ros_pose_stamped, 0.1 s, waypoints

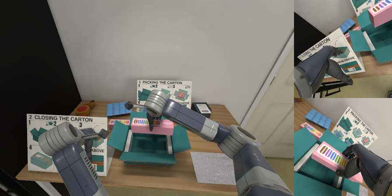R 563 -131 234, 0 0 -100, 97 -26 -1, 50, tips 15 11 125, 21 76 125, 4 77 125, -13 76 121, -28 75 109. L 491 146 210, 0 0 -100, -100 0 0, 96, tips 15 12 123, 21 -106 124, 4 -106 125, -13 -107 122, -28 -104 102. Base. Head -11 33. Camera 122 -19 684, 82 -17 -55, -20 -98 0
right_pose: {position: {x: 0.5634, y: -0.1308, z: 0.2340}, orientation: {x: -0.794, y: -0.608, z: 0.001, w: 0.003}}
right_gripper: {position: 0.0502}
right_thumb: {thumb_x: 0.0154, thumb_y: 0.0112, thumb_z: 0.1247}
right_index: {index_x: 0.0208, index_y: 0.0764, index_z: 0.1255}
right_middle: {middle_x: 0.0044, middle_y: 0.0765, middle_z: 0.1254}
right_ring: {ring_x: -0.0125, ring_y: 0.0760, ring_z: 0.1214}
right_little: {little_x: -0.0276, little_y: 0.0751, little_z: 0.1089}
left_pose: {position: {x: 0.4907, y: 0.1460, z: 0.2102}, orientation: {x: 0.707, y: -0.707, z: -0.001, w: 0.000}}
left_gripper: {position: 0.0960}
left_thumb: {thumb_x: 0.0150, thumb_y: 0.0120, thumb_z: 0.1231}
left_index: {index_x: 0.0211, index_y: -0.1057, index_z: 0.1242}
left_middle: {middle_x: 0.0040, middle_y: -0.1062, middle_z: 0.1253}
left_ring: {ring_x: -0.0125, ring_y: -0.1069, ring_z: 0.1215}
left_little: {little_x: -0.0281, little_y: -0.1044, little_z: 0.1022}
base: {forward: 0.0000, left: 0.0000, turn_left: 0.000}
head: {pan: -0.199, tilt: 0.578}

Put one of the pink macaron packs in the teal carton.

right_pose: {position: {x: 0.5630, y: -0.1124, z: 0.2140}, orientation: {x: -0.795, y: -0.606, z: -0.001, w: 0.004}}
right_gripper: {position: 0.0352}
right_thumb: {thumb_x: 0.0141, thumb_y: 0.0344, thumb_z: 0.1215}
right_index: {index_x: 0.0206, index_y: 0.0650, index_z: 0.1235}
right_middle: {middle_x: 0.0039, middle_y: 0.0698, middle_z: 0.1235}
right_ring: {ring_x: -0.0124, ring_y: 0.0726, ring_z: 0.1208}
right_little: {little_x: -0.0278, little_y: 0.0746, little_z: 0.1089}
left_pose: {position: {x: 0.4903, y: 0.1457, z: 0.2094}, orientation: {x: 0.707, y: -0.707, z: -0.001, w: 0.000}}
base: {forward: 0.0004, left: 0.0005, turn_left: 0.000}
